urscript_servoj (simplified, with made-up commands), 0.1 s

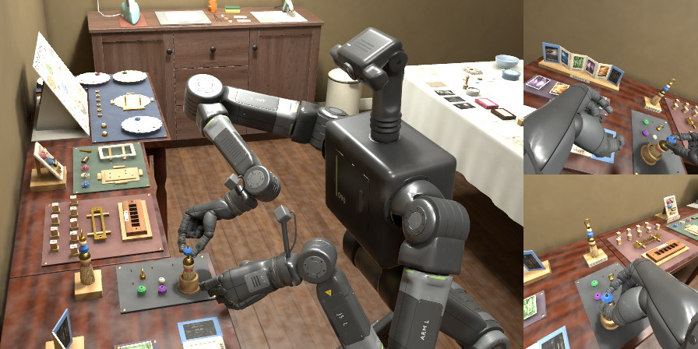R joints 109 29 -113 136 -139 98 -4, 449 -84 915, 50 39 -77, 62 -79 0, 7, tips 16 30 124, 15 61 126, 7 44 66, -10 42 59, -21 41 54. L joints 25 25 -17 142 27 -84 84, 437 84 954, 28 -77 -57, -94 -35 0, 27, tips 15 -18 124, 15 -75 125, 6 -44 75, -10 -40 66, -21 -39 59. Torso joints 223. Base. Camera 713 970 1708, -33 -81 -48, -93 36 4
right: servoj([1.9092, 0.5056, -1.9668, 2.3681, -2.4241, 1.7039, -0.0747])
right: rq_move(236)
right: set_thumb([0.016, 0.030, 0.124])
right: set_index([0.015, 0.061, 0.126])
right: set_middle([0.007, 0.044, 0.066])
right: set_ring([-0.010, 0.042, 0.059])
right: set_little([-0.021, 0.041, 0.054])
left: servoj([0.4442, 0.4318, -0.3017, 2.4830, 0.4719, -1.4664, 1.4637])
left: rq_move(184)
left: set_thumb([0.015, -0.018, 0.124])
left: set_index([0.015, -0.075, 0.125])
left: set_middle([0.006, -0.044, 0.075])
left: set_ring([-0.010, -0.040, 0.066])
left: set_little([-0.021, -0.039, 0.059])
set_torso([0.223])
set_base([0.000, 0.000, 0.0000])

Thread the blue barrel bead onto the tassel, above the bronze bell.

right: servoj([1.8917, 0.5022, -1.9826, 2.3639, -2.4490, 1.7019, -0.0650])
right: rq_move(255)
right: set_thumb([0.016, 0.035, 0.123])
right: set_index([0.016, 0.057, 0.124])
left: rq_move(185)
left: set_thumb([0.015, -0.018, 0.125])
left: set_index([0.016, -0.076, 0.126])
